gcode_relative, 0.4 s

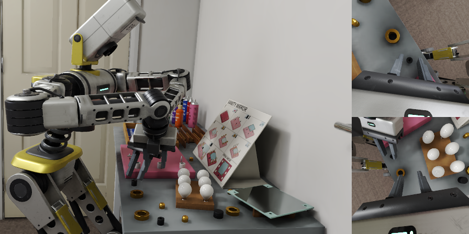R 371 -236 120, -6 47 -88, 99 11 0, 36. L 286 -136 37, -20 -44 -88, -92 40 0, 36. Base. Camera 573 -1149 430, -16 97 -18, 98 18 8

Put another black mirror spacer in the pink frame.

T2 G91 G1 X0.0 Y-0.1 Z-9.6
